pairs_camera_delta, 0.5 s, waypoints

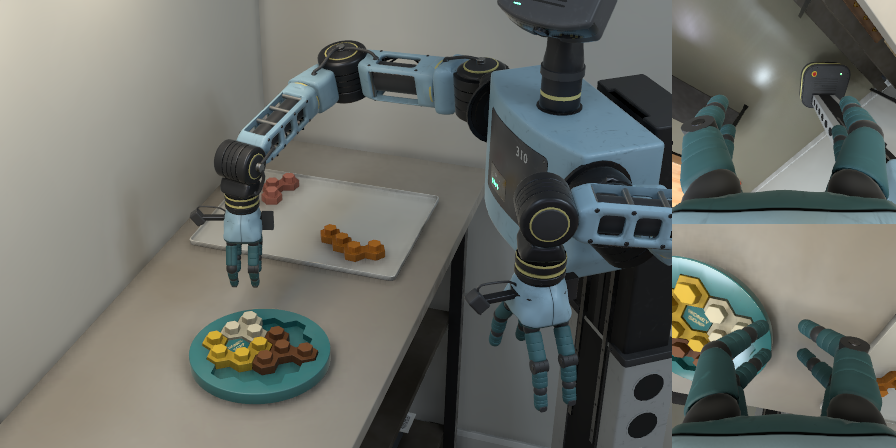R -160 86 1992, 0 87 50, 2 -50 87, 29, tips 18 -23 131, 19 23 131, -19 23 131, -19 -23 131. L 240 173 1378, 2 86 51, -29 -49 82, 112, tips 19 66 131, 19 -66 131, -19 -66 131, -19 66 131. Base. Camera 1174, -1 -86 -51

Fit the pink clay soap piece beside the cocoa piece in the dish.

R: position x=+19 y=-111 z=+190 rotation rx=+0.3 ry=-12.9 rz=-8.1 thumb thumb_x=+0 thumb_y=+1 thumb_z=+0 index index_x=+0 index_y=+0 index_z=+0 middle middle_x=+0 middle_y=+0 middle_z=+0 ring ring_x=+0 ring_y=+0 ring_z=+0 | L: position x=+0 y=+0 z=+0 rotation rx=-0.1 ry=+0.0 rz=+0.0 | base forward=+0 left=+0 turn_left=+0.0
